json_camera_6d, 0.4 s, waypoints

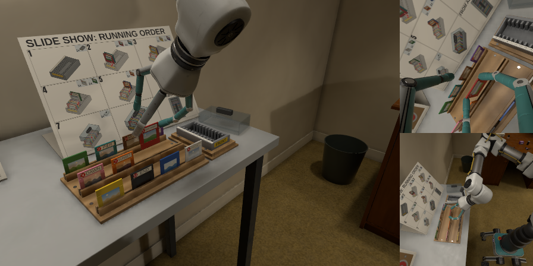R -116 -27 588, -47 46 75, 53 83 -18, 57, tips 0 -35 200, 30 17 200, -31 18 200. Base. Camera 350, 0 -89 -45
{"arm": {"position": [-0.116, -0.027, 0.588], "rotation": [0.704, -0.316, 0.636, 0.533, 0.827, -0.179], "gripper": 0.057, "thumb": [0.000, -0.035, 0.200], "index": [0.030, 0.017, 0.200], "middle": [-0.031, 0.018, 0.200]}, "base": [0.000, 0.000, 0.000]}

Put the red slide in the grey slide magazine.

{"arm": {"position": [-0.041, -0.066, 0.608], "rotation": [0.704, -0.317, 0.636, 0.533, 0.827, -0.179], "gripper": 0.054, "thumb": [0.000, -0.035, 0.200], "index": [0.027, 0.017, 0.200], "middle": [-0.028, 0.017, 0.200]}, "base": [0.000, 0.000, 0.000]}
